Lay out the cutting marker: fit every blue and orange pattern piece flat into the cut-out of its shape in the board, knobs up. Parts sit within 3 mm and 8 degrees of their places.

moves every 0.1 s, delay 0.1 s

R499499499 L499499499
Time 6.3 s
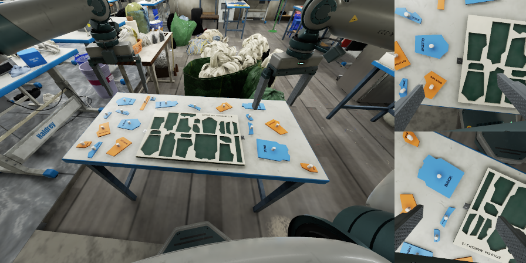C549 R568577356500600500401500483128e639522312 L428577378500600500598500517128e376523312 E490549

L499500499
R499500499e499498502 Le501499502
Re500495502 Le500497502
Re501491502 Le499494502
Re501488502 L500500498e498492502
Re501486502 Le498491502
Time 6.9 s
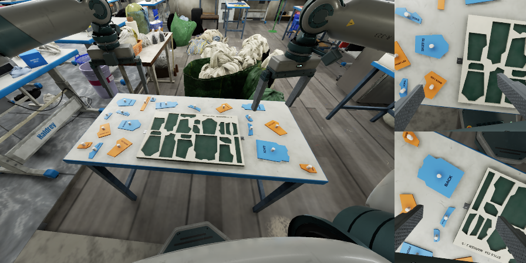C549 R568580356500600500401500483128e640523312 L428580378500600500598500517128e376524312 E490549

Re501486502 Le498490502
R500499499e501486502 Le499490502
Re500487502 L499499499e499491502
Re500489503 Le499493502
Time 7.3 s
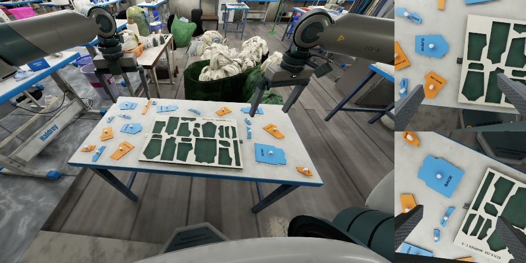C549 R568586356500600500401500483128e640525312 L428586378500600500599500517128e375527312 E490549

R499498498 L499498499
hold
hold
hold
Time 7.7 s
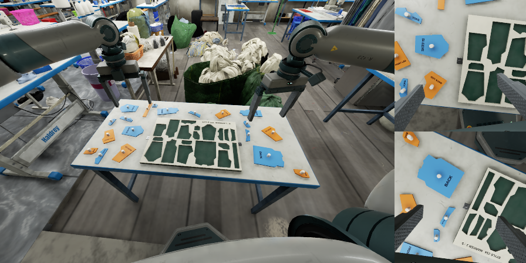C549 R568592356500600500401500483128e641528312 L428592378500600500598500517128e374530312 E490549

hold
B503501496
B512503485
B524506470
B535508458
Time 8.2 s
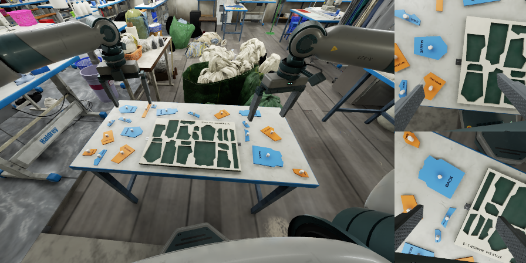C549 R568591357500600500401500483128e641528314 L428592379500600500598500517128e374531314 E490549

B542510450
B545510447
B542510449
B534508458
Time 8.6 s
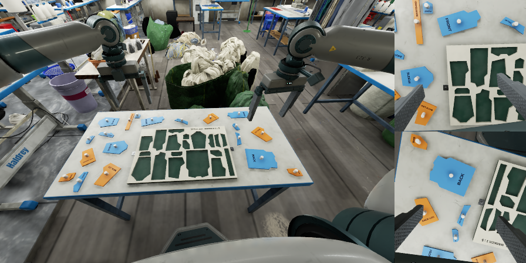C549 R568592357500600499401500483128e641528312 L428593378500600499598500517128e375531312 E490549

B523505470
B511502485
hold
hold
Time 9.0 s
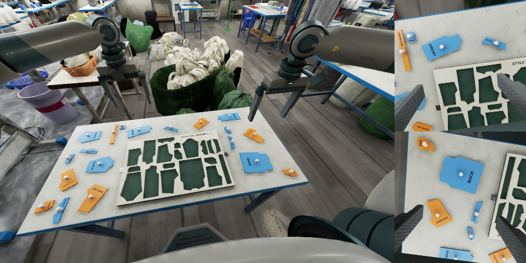C549 R568592355500600500401500483128e641528311 L429592377500600499598501517128e374530311 E490549

hold
hold
hold
hold
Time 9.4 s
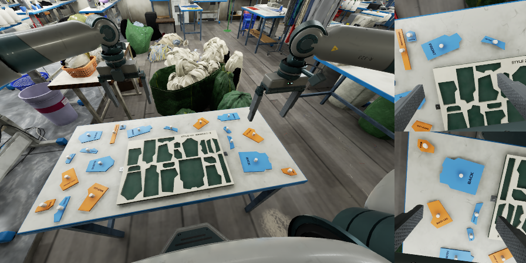C549 R568592356500600500401500483128e641528313 L428592378500600500598500517128e374530313 E490549

hold
hold
E505500
E523500
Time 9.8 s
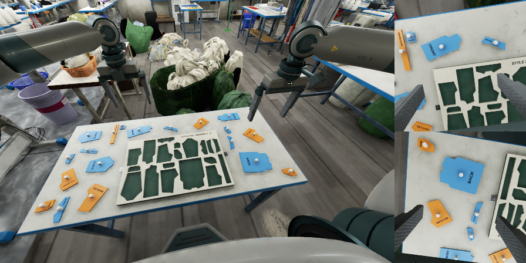C549 R568592356500600500401500483128e641528312 L428592378500600500598500517128e374530312 E490549

E545500
E556500
R499499499 E546500
hold
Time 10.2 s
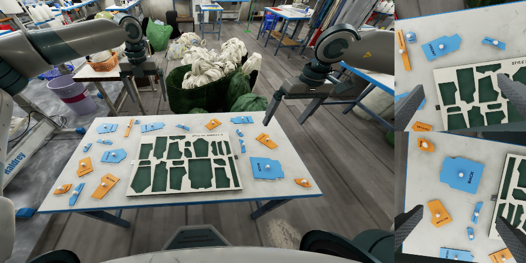C549 R585592345500600500400500497128e650528291 L450592387500600500600500503128e387530329 E498549

hold
hold
hold
L499500499
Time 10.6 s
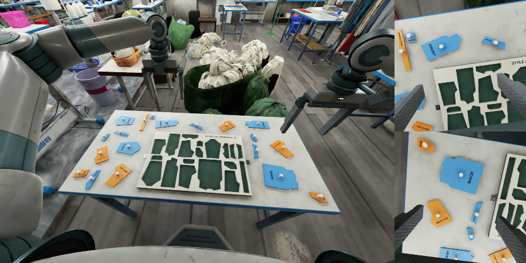C549 R594592337500600500400500506128e655528277 L464592391500600500600500494128e396530339 E504549

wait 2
R500501500 L497501501
R502504502500502500460 L493504504500500500460
R505510506500503500460 L488510509500500500460
R508517509500504500460 L482517513500500499460
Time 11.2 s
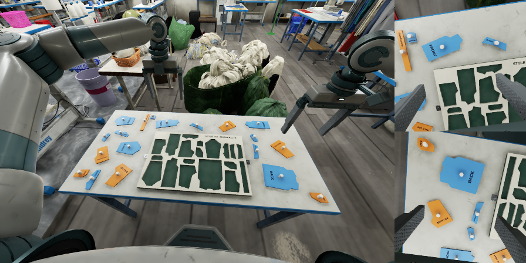C549 R595593337500600500400500508108e655528277 L463593392500600500600500494108e396531340 E504549

R510526512500504500460 L477526517501500499460
R512534514500505500460 L472534520501500500460
R513541515501505499478 L470542522500500500478
R514547516501505499500e499516508 L469546524
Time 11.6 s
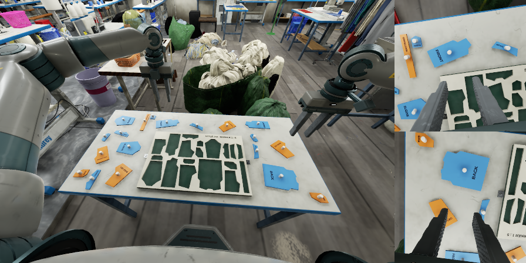C549 R599602341500600499401500513033e655532278 L456602397500600500600500493033e393536339 E504549

R515550516501504500500e497516510 L468550524
R515551516501504500500 L468551524
R515550516501505500500 L468551524e503525502
R515549516501505500500 L469549524
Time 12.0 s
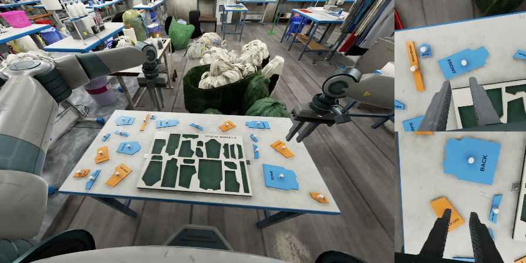C549 R604618347500600499402500518032e655537280 L446619406500600499600499493033e392545339 E504549

R515545516500505500500 L469545524
R514541516500505500500 L469541524
R514532516501505499500 L469532523
R513522516501504499500 L470522522
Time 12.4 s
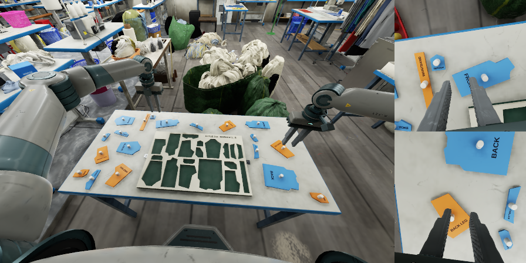C549 R608632352500600499403500523032e654543283 L437632413500600499600499493033e394552340 E504549

R512513513501504499500 L474513519
R510509511501505500500 L478509516
R507509508 L484509511
R505511505500504500500 L489511507
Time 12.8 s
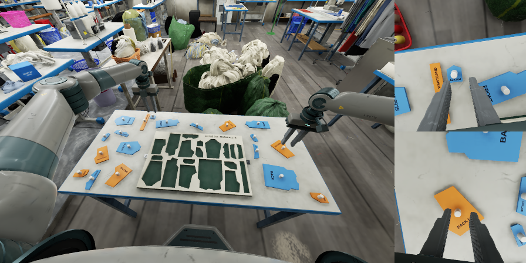C549 R613638357500600500404500528032e653546286 L428639420501600499600499494033e397557341 E504549

R502512503 L494512504
R501511501e496503507 L497511501
R500507500e497500505 L498508500
hold
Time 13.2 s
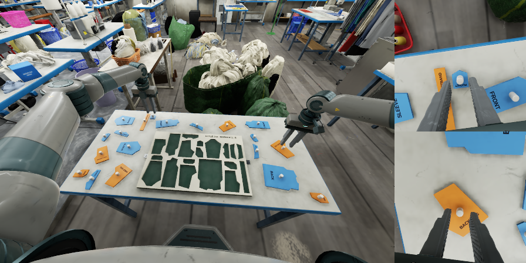C549 R614643358500600499405500531032e652547287 L426643422500600499600500493033e400560342 E504549

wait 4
L500499498
R499498498 L500498497
hold
hold
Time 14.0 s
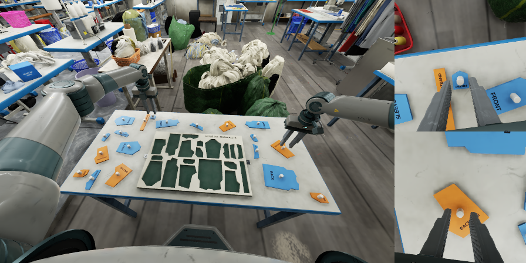C549 R614643358500600500405500531032e652547287 L426644422500600499600500493033e400560342 E504549

R499498499
hold
hold
L499505499501500500500
L499511499
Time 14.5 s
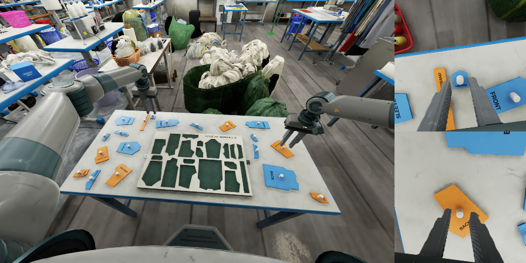C549 R613643358500600500405500531032e652547287 L426643422500600500600500493033e399560342 E504549

L499517499
L499518499
L499514499
L499509498
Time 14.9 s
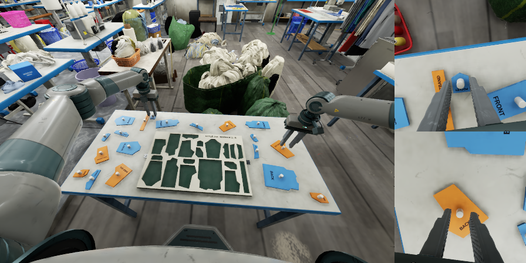C549 R613643358500600500405500531032e652547287 L425649422500600500600500493033e400563342 E504549

L500505498
hold
L500500499
hold
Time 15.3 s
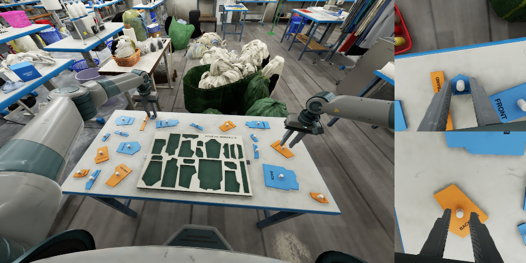C549 R613643358500600500405500531032e652547287 L425651422500600500600500493033e400564342 E504549

L499499499500500500468
hold
hold
hold
L500494498
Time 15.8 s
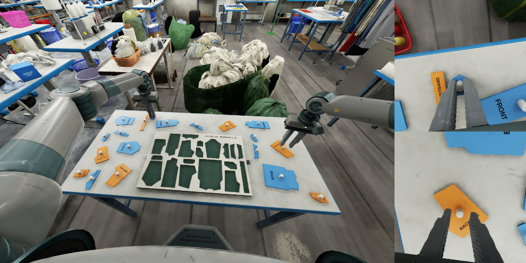C549 R613643358500600500405500531032e652547287 L425651422500600500600500494013e401565342 E504549

L500487498
L501477498e500486502
L503469496
L510468491
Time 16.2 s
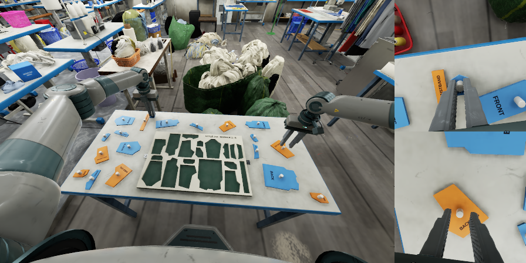C549 R614643358500600500405500531032e652547287 L426647422500600500600500494013e400563341 E504549

L518471484
L529479477500499500500
L539486470
L546492464
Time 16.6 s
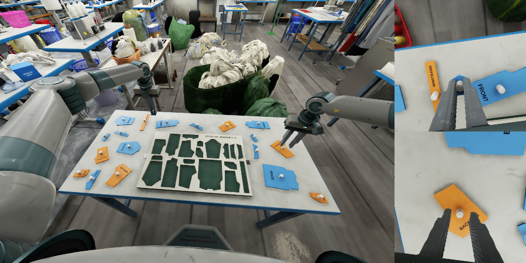C549 R614643358500600500405500531032e652547287 L432638417500600501600500494013e396557341 E504549

L552496460e501496501
L555498459e506497503
L557499458e512497506
L557500457
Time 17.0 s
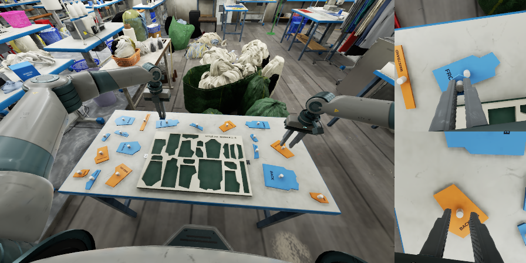C549 R613643358500600499405500531032e652547287 L449637405499600501600501494013e394555340 E504549

L557500457499499499500
L556499457
L556499457
L556499457e530501511
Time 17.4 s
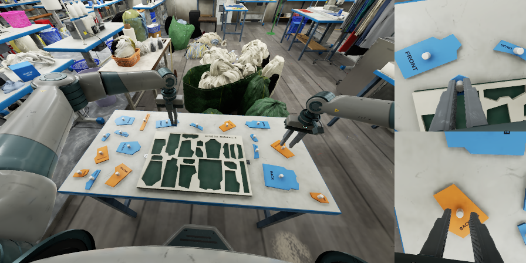C549 R613643358500600499405500531032e652547287 L468637391500600501600500495013e398554342 E504549

L556500457e532500511
L555501458
L553502459
L548505464500499500500
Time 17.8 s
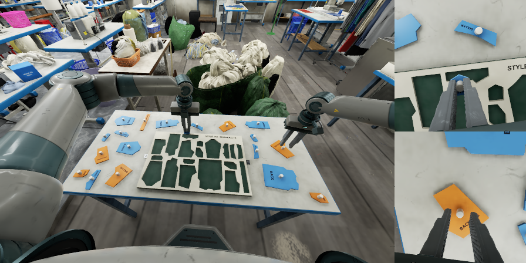C549 R613643358500600499405500531032e652547288 L487637378500600501600500495013e407555345 E504549

L540510469
L530515476
L520519483
L512518490
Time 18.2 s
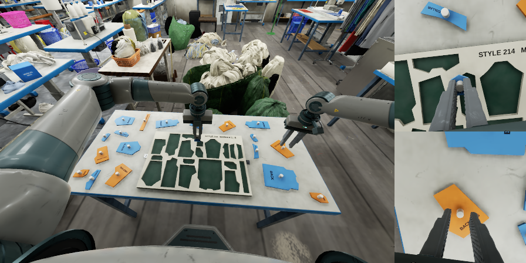C549 R613643358500600500405500531032e651547288 L500641368499600501600501496013e418557348 E504549

L505516495
L502511497500500499500
L500506499
hold
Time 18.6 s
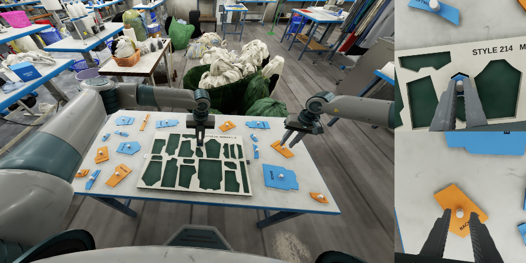C549 R613643358500600500405500531032e651547288 L502646366500600500600500496013e421561348 E504549

hold
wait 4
L498499500
hold
hold
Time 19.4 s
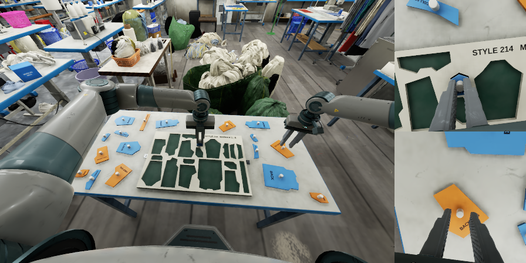C549 R613643358500600500405500531032e651547288 L502647366500600501600500496013e420562348 E504549

L499499499
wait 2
R499505500
R499511500501500500500 L500501498
R499517500 L500503498
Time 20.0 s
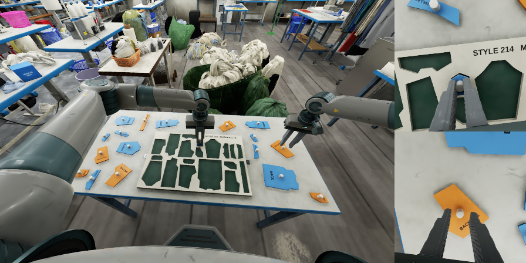C549 R613644358500600500405500531032e651547288 L502647367500600501600500496013e420562348 E504549

R499518499 L500505499
R499515499 L499505499
R499509499 L499505499
R499505499
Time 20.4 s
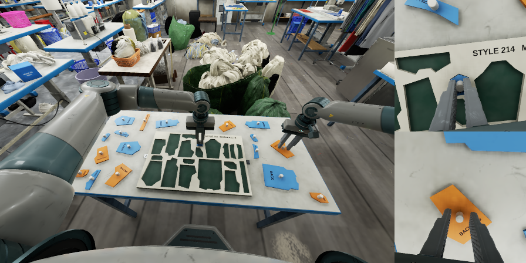C549 R613650358500600500405500531032e651550289 L502648366500600500600500496013e421563348 E504549

hold
hold
hold
hold
R499498499500500500468 L499500499500501500512
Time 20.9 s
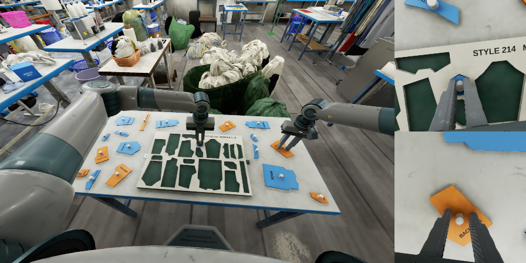C549 R613651358500600500405500531032e651550289 L502649366500600501600500496013e421563348 E504549

hold
hold
L499499499500500500500
R499494499 L499494499e502494501
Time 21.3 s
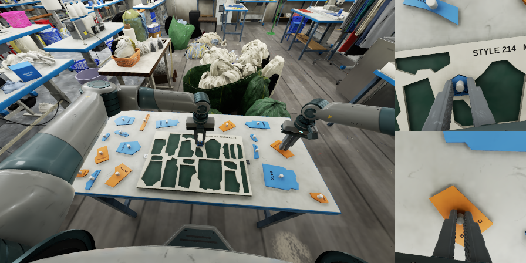C549 R613651358500600500405500531013e651550289 L502649366500600500600500495025e421563347 E504549

R499486499 L499485499
R498477499500501500500 L497476500500499500508
R495469498500502500500 L494472500500498500500
R487468495500504500500 L486474501500497500500
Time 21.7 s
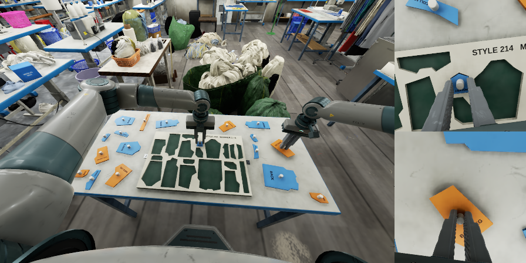C549 R613648358500600500405500531013e651549288 L502646366500600500600500496025e420561348 E504549

R478471493500506500500 L477480501500496500500
R466479489499507500500 L464487502500495500500
R455485486499507500500e490492516 L452492504500494500500
R445491484500507500500 L442496505500494500500e452496486
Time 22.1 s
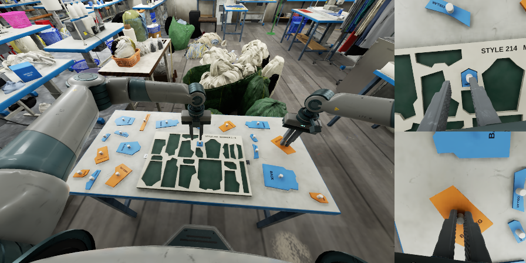C549 R609640357500600501407500536013e651546288 L497640367500600500600500499033e414557347 E504549

R440495482500507500500 L435498505500494500500e447496482
R437498481500508500500 L432499505500494500500e446495479
R436499480500508500500 L431499505500493500500e446496476
R435499480500508500500 L431499505499493500500e448496474
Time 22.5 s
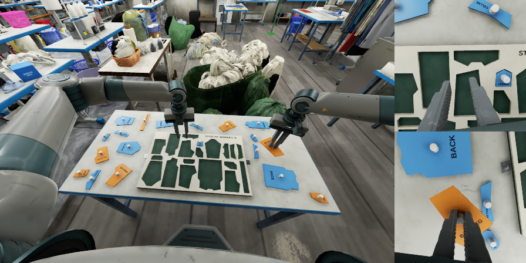C549 R589637352500600500410500544013e647544295 L476638369500600501600500507033e397555341 E504549

R435499480500508501500 L431499505499494500500
R436499480500508501500 L431499505500494500500
R436499480499508501500 L431499505500494500500
R436499480500507500500 L431499505500494501500
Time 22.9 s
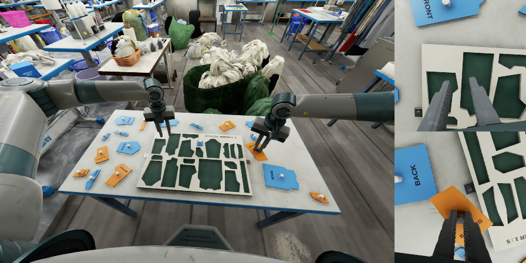C549 R568636346500600500415500552013e639544305 L454637371500600500599500514033e380553332 E504549

R435499480500507500500e456502540 L431499505500494501500e463497469
R436499480500507500500e453501539 L431499505500494501500e466497469
R436499480500508501500e451503538 L432499505500493500500e467495469
R436499480500508501500e447505536 L432499505500493500500
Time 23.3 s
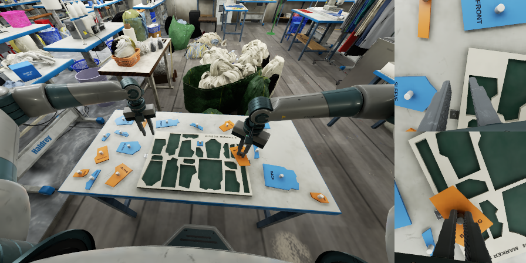C549 R547637339501600500419501559013e626545319 L431638373500600500598500521033e366553321 E504549

R436499480500508501500e444507534 L432499506500493500500
R436499480500508501500e441506532 L432498506501494501500
R437499480500508501500 L432498505501494501500
R437499480500507501500 L432498505500494501500
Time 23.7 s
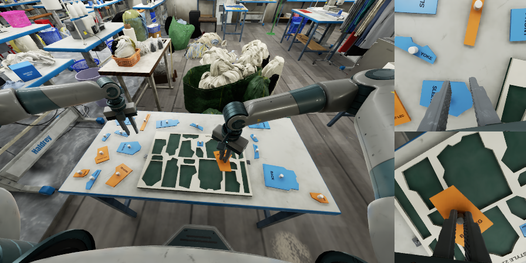C549 R529637334501600500425500566013e608546330 L412638375501600500596500528033e356552311 E504549

R437500480500507501500 L432499505500494501500
R438501480500507500500 L434498505500494501500
R441502482500508500500 L436498505501494501500
R447505483500508501500 L443500504500494500500
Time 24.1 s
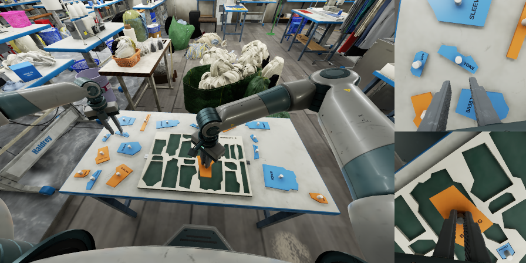C549 R506638327501600500431500573013e587550338 L387639377500600500594500535033e351553302 E504549

R455510485500508501500e452513507 L452503503500494500500
R466514488500507501500e463514504 L464506502500494501500
R477518492500506501500e474514502 L475509502501495501500
R487518495e483515500 L486510501501496501500
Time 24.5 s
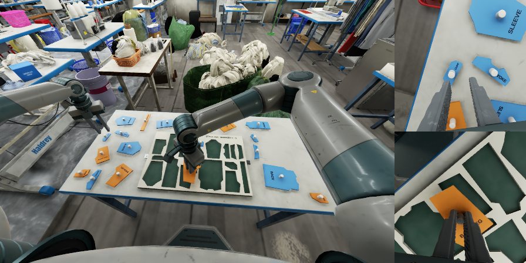C549 R490640323501600500438501578013e570553341 L370639379501600499591500541033e348553298 E504549

R494516497 L493510500
R498511498501501500500 L498508499
R500506499
hold
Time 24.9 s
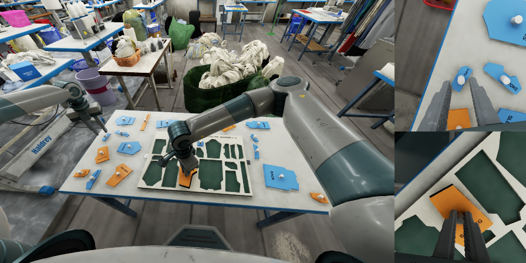C549 R486646321500600500441500581013e566557341 L366643379500600500590500544033e348555298 E504549

hold
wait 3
R502499499 L502498499
R503500499 L503498499
hold
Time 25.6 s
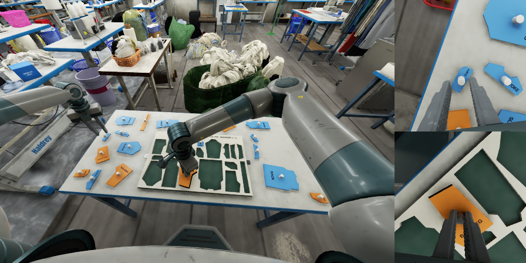C549 R486647321500600500441500581013e566558341 L366644379500600500590500544033e348555298 E504549

hold
R501499499 L501498499
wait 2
L501504499
R501500498 L501511499
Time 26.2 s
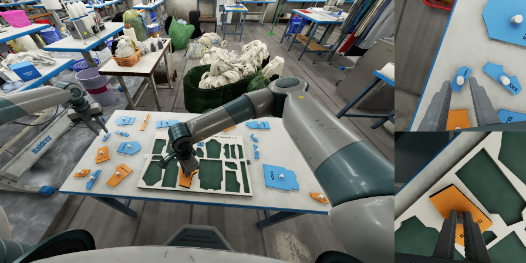C549 R487647321500600500441500581013e566558341 L366644379500600500590500544033e348555298 E504549

R501503498 L501516499e504504506
R501505498 L501518499
R501506499 L501514499
R500505499 L501509499
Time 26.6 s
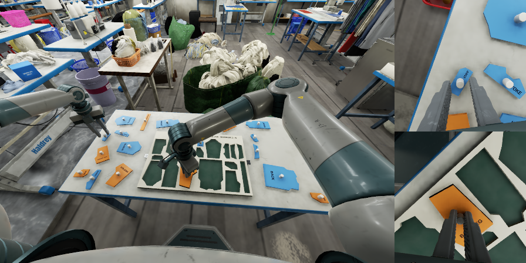C549 R487647321500600500441500581013e566558341 L367648379500600500590500544033e349555299 E504549

L501505498
L501502498500500500500
hold
hold
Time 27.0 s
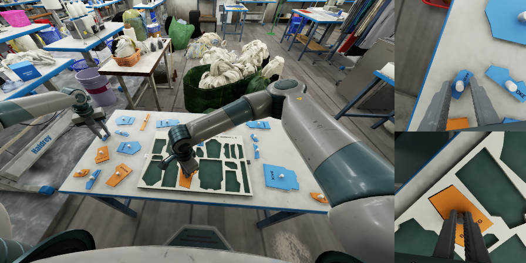C549 R487649321500600500441500581013e566559341 L367651379500600500590500544033e349556300 E504549

hold
R501499499500501500511 L501498499500500500468
hold
hold
hold
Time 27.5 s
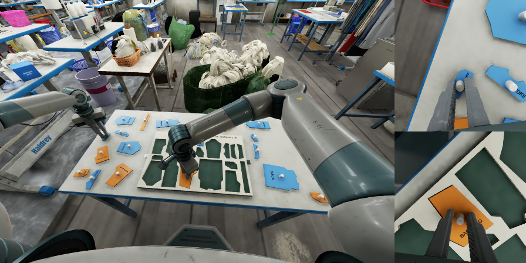C549 R487649321500600500441500581024e566559341 L367651379500600500590500544013e349556300 E504549

R501495499 L500494499
R501486499 L500486499
R501478501500501501508 L502476498500502500500
R502473503500503500500 L505469497500506500500
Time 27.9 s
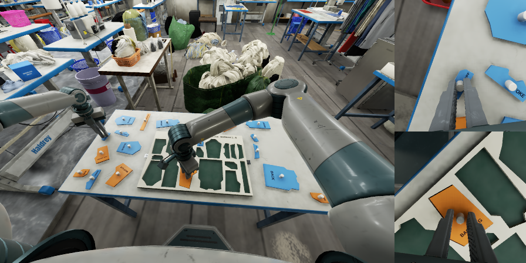C549 R487647321500600500442500581024e566558341 L367649379500600500590500544013e349556299 E504549

R503474510500506500500 L512467494500512500500
R504480518500509500500 L522471491500517500500
R506487530500511500500 L533478486500522500500
R507493540500512500500 L543486481499524500500e500495500
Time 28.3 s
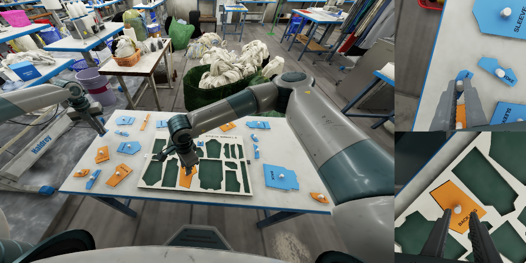C549 R487639324500600500446500584032e568553342 L370640378500600500594500534013e348553298 E504549

R509496548500513500500 L551492477499525500500e501495502
R510498554500513500500 L557496474499525500500
R510499557500513500500 L560498473500525500500
R510499558501513500500 L561498473500525500500
